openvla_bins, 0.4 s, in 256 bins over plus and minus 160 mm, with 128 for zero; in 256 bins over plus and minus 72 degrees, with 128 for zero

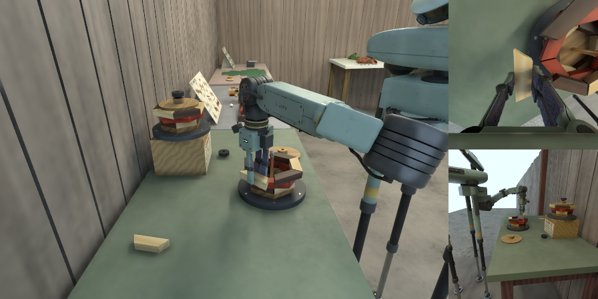R 90 74 791, 3 91 42, 74 -31 60, 29. Base. Camera 531, -4 -91 -42

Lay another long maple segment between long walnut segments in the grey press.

146 112 163 127 109 119 41 128 128 128
